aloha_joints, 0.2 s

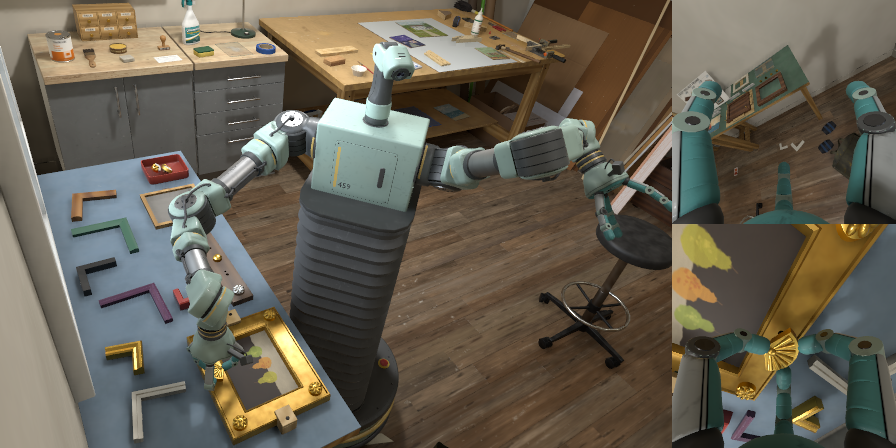R joints 73 26 -76 69 -142 110 -131, 608 -196 44, 0 0 -100, 72 -70 0, 34, tips 0 -25 132, 22 12 132, -22 12 132. L joints 129 18 59 136 64 127 108, 199 620 441, 61 64 -47, 72 -70 -3, 142, tips 0 82 147, 71 -41 147, -71 -41 147. Torso joints 437. Base. Camera 1240 133 1053, -78 -13 -62, -25 96 12
[2.260, 0.319, 1.027, 2.379, 1.112, 2.224, 1.878, 1.00, 0.000, 0.082, 0.147, 0.071, -0.041, 0.147, -0.071, -0.041, 0.147, 1.278, 0.457, -1.319, 1.198, -2.484, 1.917, -2.282, 0.24, 0.000, -0.025, 0.132, 0.022, 0.012, 0.132, -0.022, 0.012, 0.132, 0.437, 0.000, 0.000, 0.000]

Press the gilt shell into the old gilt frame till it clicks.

[2.260, 0.319, 1.027, 2.379, 1.112, 2.224, 1.877, 1.00, 0.000, 0.082, 0.147, 0.071, -0.041, 0.147, -0.071, -0.041, 0.147, 1.274, 0.440, -1.320, 1.185, -2.486, 1.910, -2.275, 0.14, 0.000, -0.021, 0.130, 0.015, 0.008, 0.128, -0.015, 0.009, 0.129, 0.437, 0.000, 0.000, 0.000]
